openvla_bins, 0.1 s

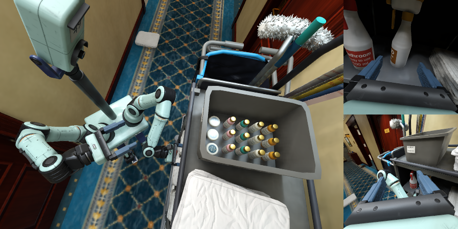R -158 70 547, 82 -40 41, 54 77 -33, 84. L 87 237 880, 95 22 24, -11 91 -39, 94. Camera 1956, 5 -39 -92

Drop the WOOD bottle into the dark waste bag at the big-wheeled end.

128 128 128 128 128 128 227 141 131 131 128 126 128 255
